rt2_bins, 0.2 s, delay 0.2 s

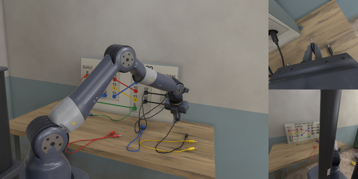R 645 -350 82, 50 -10 -86, -20 -98 0, 12. Base. Camera -459 -458 503, 92 30 -25, 32 -94 5

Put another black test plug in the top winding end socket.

0 129 140 165 128 128 131 255 128 128 128
